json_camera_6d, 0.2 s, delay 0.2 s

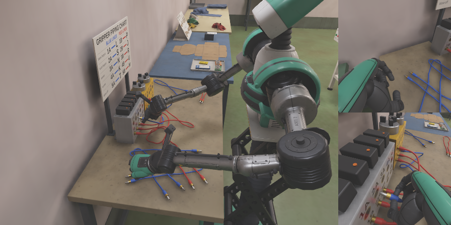R -129 42 1296, -49 71 51, 22 -46 86, 1, tips 18 34 106, 18 56 109, 7 45 62, -10 43 55, -22 42 51. L -79 198 893, 10 48 87, 98 11 -17, 13, tips 18 -27 106, 17 -67 108, 6 -43 74, -10 -40 66, -22 -39 59. Base. Camera 818, 0 -85 -53
{"right": {"position": [-0.129, 0.042, 1.296], "rotation": [-0.842, -0.534, -0.073, 0.220, -0.464, 0.858], "gripper": 0.001, "thumb": [0.018, 0.034, 0.106], "index": [0.018, 0.056, 0.109], "middle": [0.007, 0.045, 0.062], "ring": [-0.010, 0.043, 0.055], "little": [-0.022, 0.042, 0.051]}, "left": {"position": [-0.079, 0.198, 0.893], "rotation": [0.181, -0.869, 0.461, 0.979, 0.111, -0.174], "gripper": 0.013, "thumb": [0.018, -0.027, 0.106], "index": [0.017, -0.067, 0.108], "middle": [0.006, -0.043, 0.074], "ring": [-0.010, -0.040, 0.066], "little": [-0.022, -0.039, 0.059]}, "base": [0.000, 0.000, 0.000]}

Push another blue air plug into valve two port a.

{"right": {"position": [-0.128, 0.043, 1.295], "rotation": [-0.855, -0.516, 0.049, 0.320, -0.450, 0.834], "gripper": 0.000, "thumb": [0.020, 0.045, 0.101], "index": [0.020, 0.045, 0.103], "middle": [0.007, 0.045, 0.063], "ring": [-0.010, 0.043, 0.055], "little": [-0.022, 0.042, 0.051]}, "left": {"position": [-0.079, 0.198, 0.893], "rotation": [0.181, -0.869, 0.461, 0.979, 0.111, -0.174], "gripper": 0.013, "thumb": [0.018, -0.027, 0.106], "index": [0.017, -0.067, 0.108], "middle": [0.006, -0.043, 0.074], "ring": [-0.010, -0.040, 0.066], "little": [-0.022, -0.039, 0.059]}, "base": [0.000, 0.000, 0.000]}
